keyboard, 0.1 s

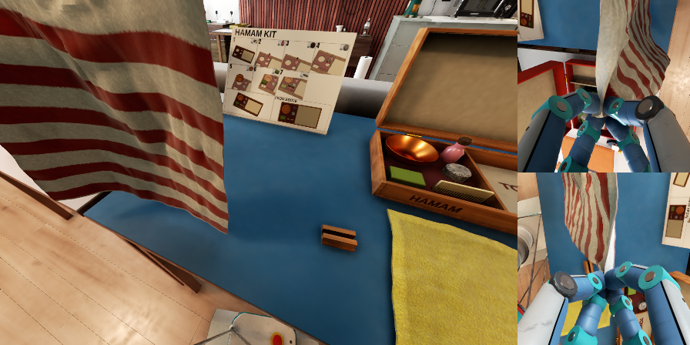R -57 -150 133, 1 94 34, 92 -14 37, 0, tips 0 -4 122, 9 0 119, 0 6 124, -4 0 127. L -280 -145 228, 14 94 31, 39 24 -89, 0, tips 0 8 122, 10 0 122, 0 -5 125, -11 0 120. Base. Head 8 45. Camera 321, 0 71 71, 100 0 0

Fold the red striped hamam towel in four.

R> d1 w2 L> d2 f4 w1
